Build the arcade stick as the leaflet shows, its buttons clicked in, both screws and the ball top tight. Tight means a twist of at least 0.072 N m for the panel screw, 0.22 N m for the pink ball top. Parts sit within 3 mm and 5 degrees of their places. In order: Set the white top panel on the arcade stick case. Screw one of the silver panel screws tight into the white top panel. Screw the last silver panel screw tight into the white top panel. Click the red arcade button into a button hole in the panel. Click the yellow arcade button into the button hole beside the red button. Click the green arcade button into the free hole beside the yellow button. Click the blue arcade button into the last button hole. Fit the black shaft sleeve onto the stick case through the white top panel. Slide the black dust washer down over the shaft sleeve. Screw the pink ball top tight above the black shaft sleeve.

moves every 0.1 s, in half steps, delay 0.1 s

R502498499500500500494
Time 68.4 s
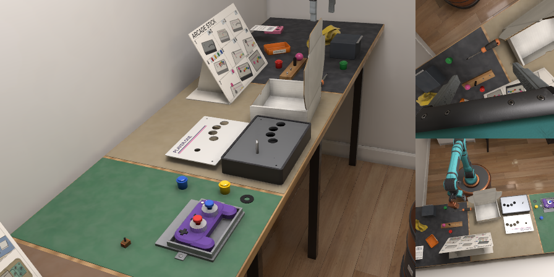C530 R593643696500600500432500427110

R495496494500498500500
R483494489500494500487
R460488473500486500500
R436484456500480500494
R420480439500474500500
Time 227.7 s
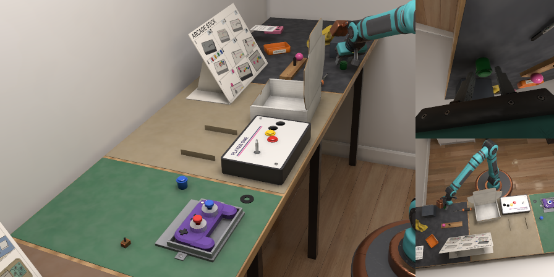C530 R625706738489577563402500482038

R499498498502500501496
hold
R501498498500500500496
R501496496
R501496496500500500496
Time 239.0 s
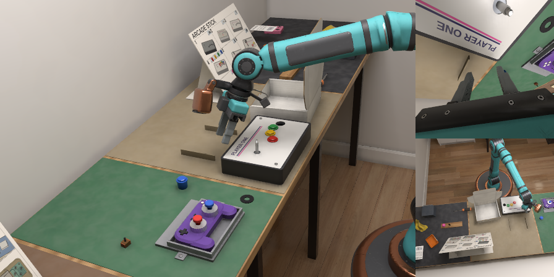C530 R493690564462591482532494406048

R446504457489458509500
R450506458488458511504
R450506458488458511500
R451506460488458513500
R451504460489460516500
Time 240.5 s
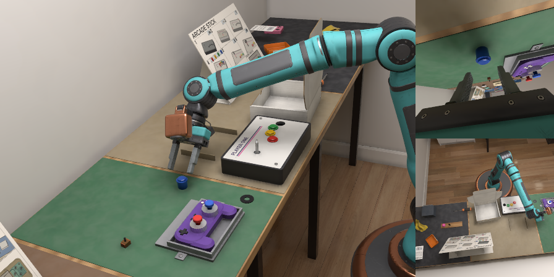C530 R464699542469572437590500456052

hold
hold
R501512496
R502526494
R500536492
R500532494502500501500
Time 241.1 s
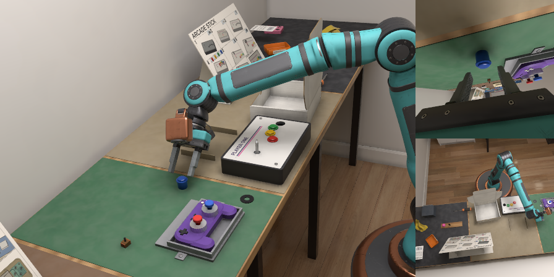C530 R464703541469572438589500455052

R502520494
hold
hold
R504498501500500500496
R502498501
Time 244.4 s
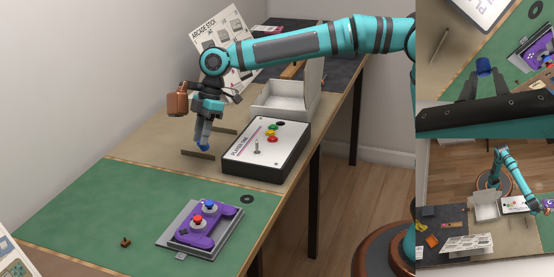C530 R481685558473592472541484410031

R549482540514542488500
R549484540514542489500
R549484540513542491500
R551486538515542492500
R551490538515542492500
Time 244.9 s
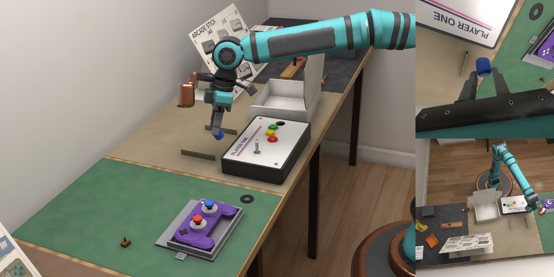C530 R492682567475596490508491401031

R551492538516544494500
R551494538516544496500
R553494539515544500500
R553496539515542500500
R551498538516542503500
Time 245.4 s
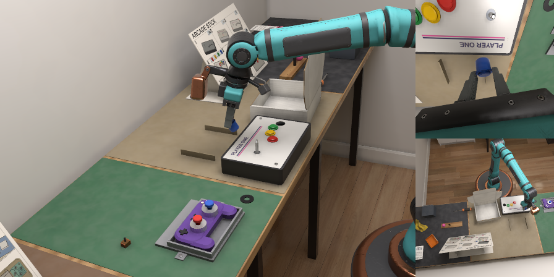C530 R503681575478597509474503404031

R552500536516542503500
R552502536515542505500
R554500537517542505500
R551502538517542507500
R552502536518542510500
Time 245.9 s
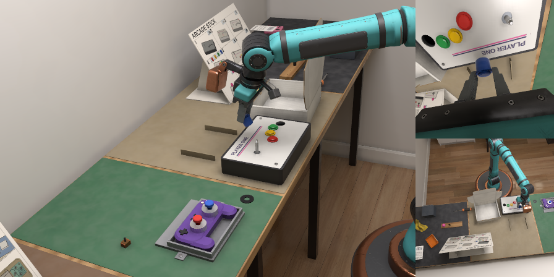C530 R515681584482594527443512419031

R552504536517542511500
R552504536517540511500
R552502536517540513500
R550502536516538515500
R550502534518538516500
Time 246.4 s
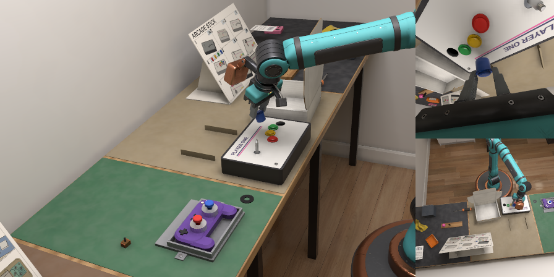C530 R526683592485588545419515443031

R550502534518538518500
R549502533520538518500
R549504533519538520500
R549510533519536520500
R545516532517532522500
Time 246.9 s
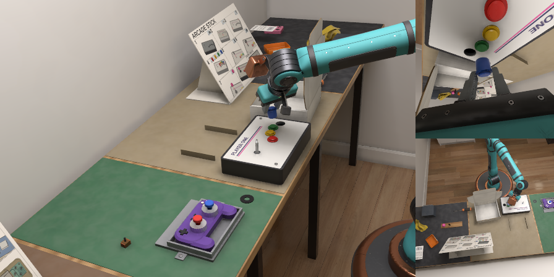C530 R537684599488579561404508472031

R536524525514524517500
R523530515509516511500
R511524505
hold
R502500499
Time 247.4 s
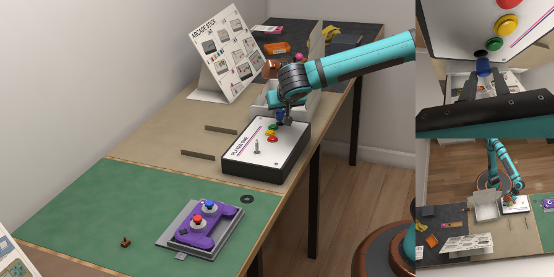C530 R542689604491572569401500486031

hold
hold
R502506501
R502512501
R502518501
R502518499
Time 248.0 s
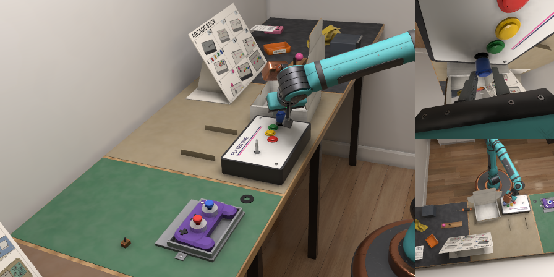C530 R542691604491572569401500486031

R502518499
R502518499
R502516499
R502516499
R502510499
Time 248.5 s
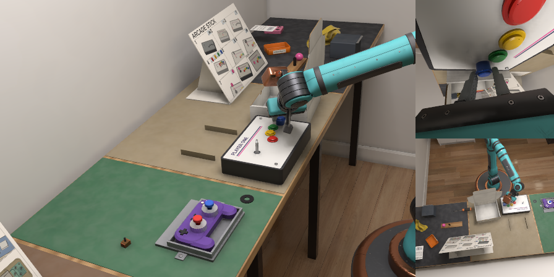C530 R542696604491572569401500486031

hold
hold
hold
R502498499500500500510
R502498499500500500508
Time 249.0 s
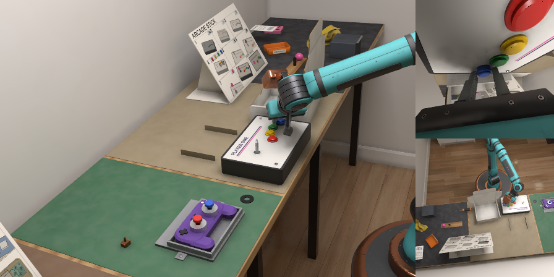C530 R542697604491572569401500486041

hold
hold
R502494501
R502490501
R502486501
R502484501
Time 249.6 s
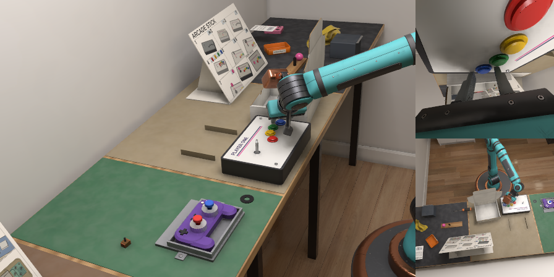C530 R543696604491572569401500486039

R502486501
hold
hold
hold
R501498498500500500461
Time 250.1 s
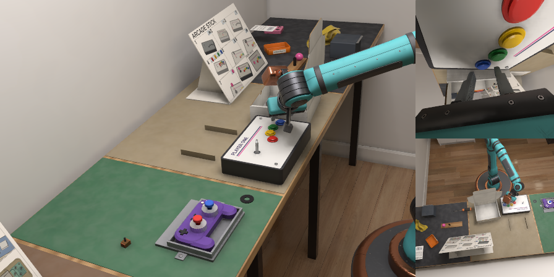C530 R543694604491572569401500486039

hold
hold
hold
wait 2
R502500501
R502504501
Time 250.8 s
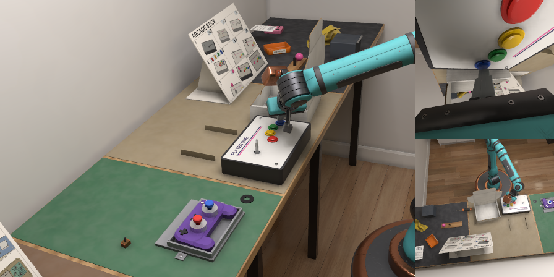C530 R542694604491572569401500486000

R503510503
R503514505
R503518505
R502522507500500500500
R502522507
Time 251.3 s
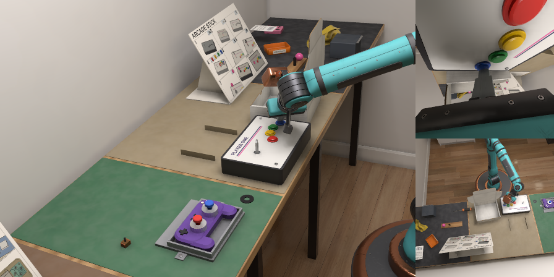C530 R542695604490572569401500486000

hold
hold
R501508504
R501490504499500498510
R491462508497502495506
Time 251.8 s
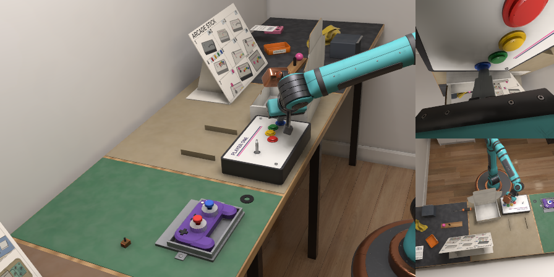C530 R542695604490572569401500486004

R481436515494502492506
R466422536489500486500
R459424561487498481505
R464432587485496481500
R479436600486496485503
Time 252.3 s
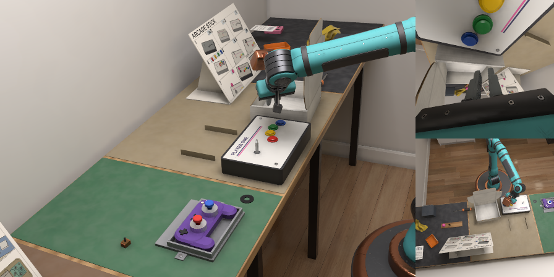C530 R535681614498578563402509485015

R502438607483492493500
R518442608484492497503
R530446609485490502500
R535452608485490502503
R538456609486488504500
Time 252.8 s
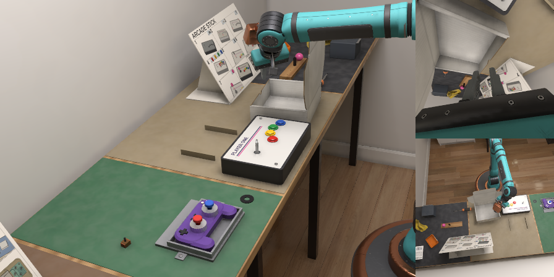C530 R538668639497586551403510477024

R540460610486488504500
R540464610489488507500
R542466613489490507504
R539474614490490505500
R539478616492490506500
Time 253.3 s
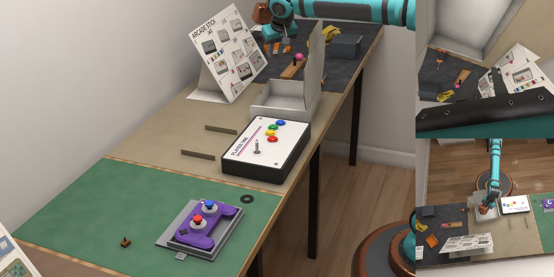C530 R547661664489590541405503468028

R536486617494488507500
R538490618496490507503
R537496620496490505500
R536502619498490506500
R534510618500488506500
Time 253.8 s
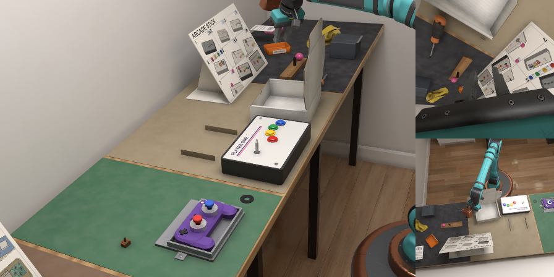C530 R555660691481591536408497460031

R534516618502488507500
R536520617507488506500
R539528616508488507503
R540536612513488506500
R543542609515488506500
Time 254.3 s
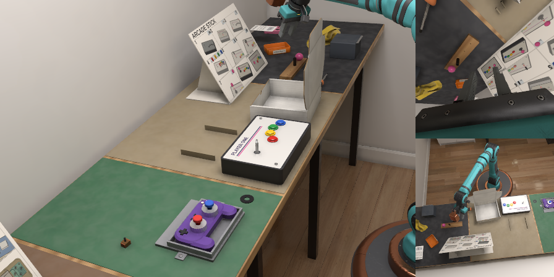C530 R564665718473589537413494451034

R543552602519486508500
R546560597521486508500
R544570590521486508500
R541580581521488506500
R530590567519490506500
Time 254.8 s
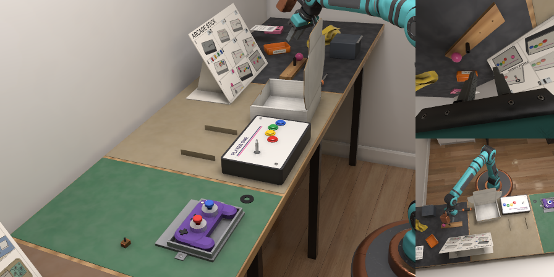C530 R574680740463581546419497441034

R523594551518494503500
R512580531
R504556514
R499528504
R499510498
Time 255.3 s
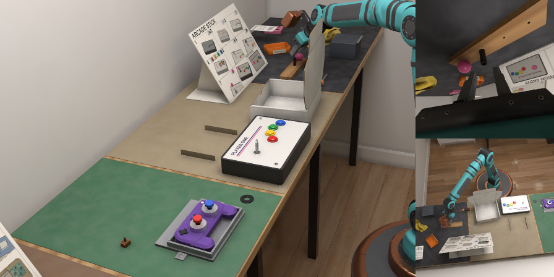C530 R576697748461577551421500439034

hold
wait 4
R499496498
R497496495
hold
R499496496
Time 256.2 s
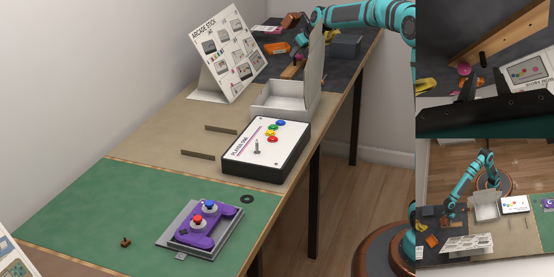C530 R576697748461577551421500439034

hold
hold
R500512500
R498526501500498500500
R497538503
R497534503
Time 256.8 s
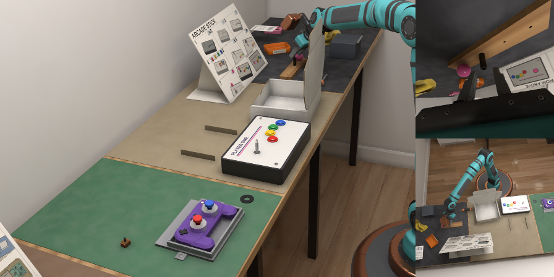C530 R576700748460577550421500438034

R498522501
hold
hold
R501496496502500501497
hold
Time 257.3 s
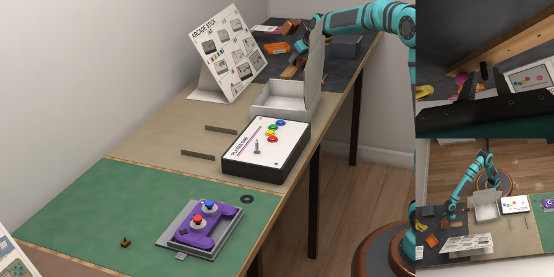C530 R575704749460577550422500438034

R501496498500500500497
hold
R501498498500500500497
hold
R501496496500500500497
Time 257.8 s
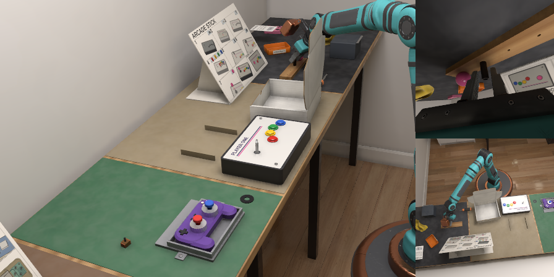C530 R575704749460577550422500438024

hold
R499496498500500500497
hold
R501498498500500500497
R501496498
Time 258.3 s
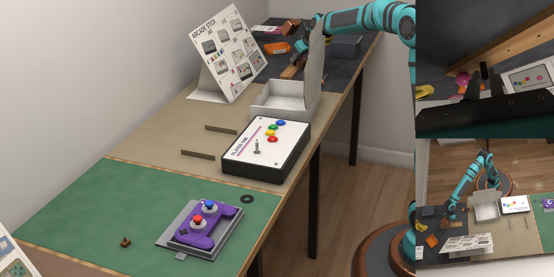C530 R575704749460577550422500438015

R501496498500500500497
hold
R501498498502500501497
R501498498
hold
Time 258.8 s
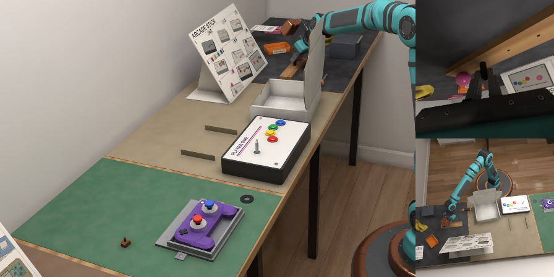C530 R575704749460576551422500438013

hold
R501490498
R501480498500500500497
R499472498
R499466496
R498454491498500499500
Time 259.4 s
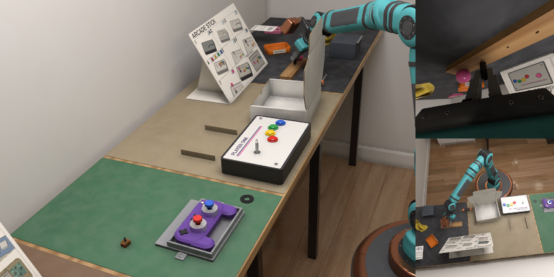C530 R575701749460576551421500438013

R498436485497498497500
R495412469493494494500
R492396450490490491500
R489388432486488490500
R488390421485486487500
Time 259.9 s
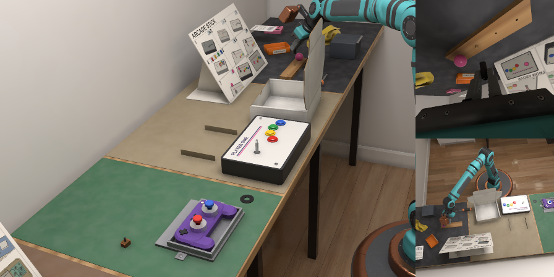C530 R574685743461580545424500435013

R484398414483486487500
R482404407483484487500
R481410403483482487500
R481412396483482487500
R478418391483482489500
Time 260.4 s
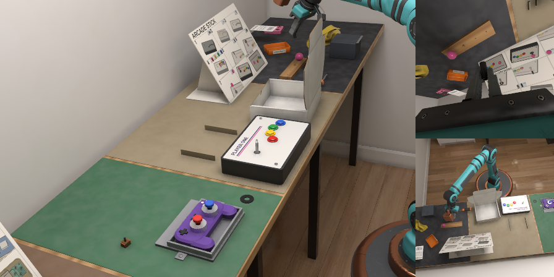C530 R570663723466589530432499426013

R477424389483482489500
R476430384484482491500
R475436380488482492500
R472446377489484495500
R471454372491484495500
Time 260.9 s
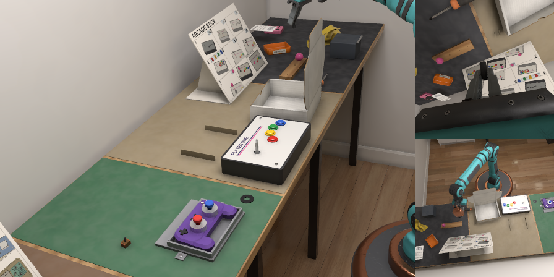C530 R565647698470594516443495418013

R469464372492486498500
R467472371494486498500
R467480371496488499500
R468486369496488499500
R468494369498488501500
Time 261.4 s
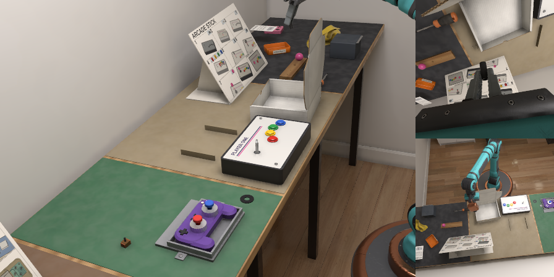C530 R558640670471595508451493413013

R465500371499488502500
R465506371499488502500
R465508371499488504500
R465512373499486504500
R465516373500486506500
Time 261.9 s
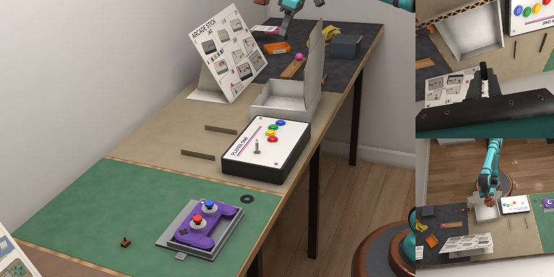C530 R549641641469595505460492409013

R462520374500486506500
R462524374500486508500
R462530376502486509500
R461534378501484511500
R461538378502484513500
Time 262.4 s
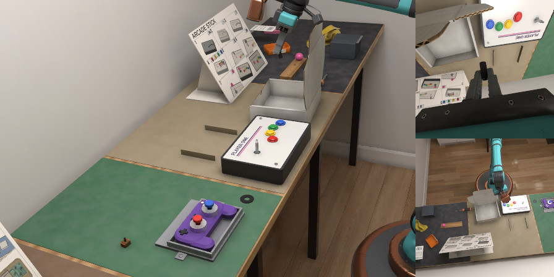C530 R540646613465593503470492405013

R460542382502484515500
R458546383503484518500
R457550385505484518500
R456556387506484521500
R457560391508486523500
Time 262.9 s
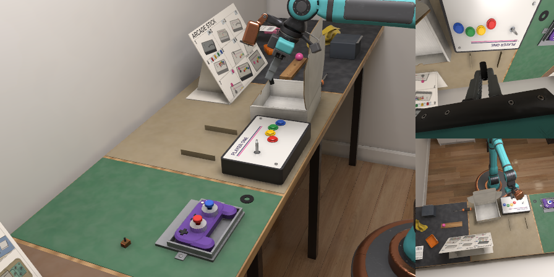C530 R531657586454589502483493402013

R458566396509486526500
R459570400510486524500
R462576409510486524500
R468580426506488521500
R481570453504492514500
